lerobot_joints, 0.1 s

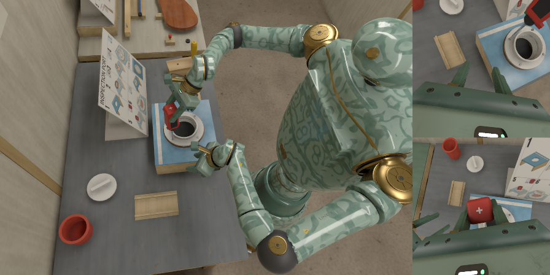R joints 66 39 -60 110 80 -97 -111, 545 -147 307, 54 20 -82, 35 -94 1, 42. L joints 85 24 -102 109 66 -72 -97, 476 3 213, 47 -30 -83, -56 -83 -2, 50. Torso joints 422. Base. Camera 547 392 1091, -13 -48 -87, -99 14 7
{"right_j1.pos": 66.2, "right_j2.pos": 39.2, "right_j3.pos": -59.6, "right_j4.pos": 109.6, "right_j5.pos": 79.9, "right_j6.pos": -97.2, "right_j7.pos": -110.6, "right_grip.pos": 38, "left_j1.pos": 84.6, "left_j2.pos": 24.2, "left_j3.pos": -101.6, "left_j4.pos": 108.9, "left_j5.pos": 65.6, "left_j6.pos": -71.7, "left_j7.pos": -96.7, "left_grip.pos": 45, "t1.pos": 421.6, "forward.pos": 0.0, "left.pos": 0.0, "turn_left.pos": 0.0}

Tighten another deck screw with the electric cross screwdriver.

{"right_j1.pos": 65.6, "right_j2.pos": 39.1, "right_j3.pos": -59.8, "right_j4.pos": 109.1, "right_j5.pos": 79.3, "right_j6.pos": -96.6, "right_j7.pos": -111.1, "right_grip.pos": 27, "left_j1.pos": 84.6, "left_j2.pos": 24.2, "left_j3.pos": -101.5, "left_j4.pos": 108.7, "left_j5.pos": 65.7, "left_j6.pos": -71.6, "left_j7.pos": -96.8, "left_grip.pos": 45, "t1.pos": 421.2, "forward.pos": 0.0, "left.pos": 0.0, "turn_left.pos": 0.0}
